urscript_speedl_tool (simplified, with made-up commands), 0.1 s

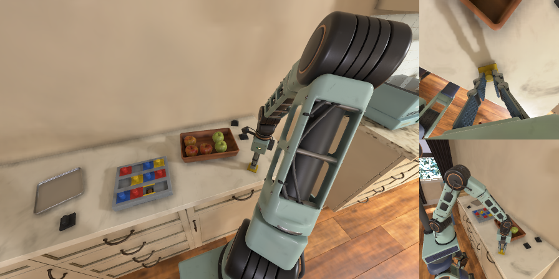R 217 600 475, 0 100 0, 44 0 90, 18. Base. Camera 637, 0 68 73, 100 0 0

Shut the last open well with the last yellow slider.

speedl(in_tool([0.027, -0.025, -0.090, 0.00, 0.00, 0.04]), a=5)
rq_move(237)
set_base([0.000, 0.000, 0.00])
